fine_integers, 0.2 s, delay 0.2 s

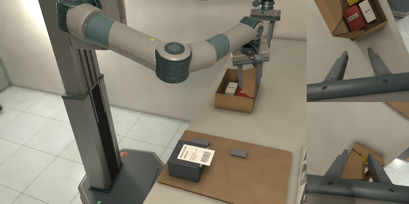R 688 -63 187, 5 24 -97, -97 -20 -10, 56. L 730 287 195, -4 -25 -97, -90 44 -8, 56. Base. Camera 678 -1174 843, -29 78 -55, 96 28 -10
68844,-6336,18657,-22728,18241,1603,5633,73028,28708,19499,15601,-25199,2904,5648,0,0,0

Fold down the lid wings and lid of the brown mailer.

68722,-6352,18748,-22727,18236,1608,5633,73061,28563,18828,15525,-25295,2887,5648,0,6,1
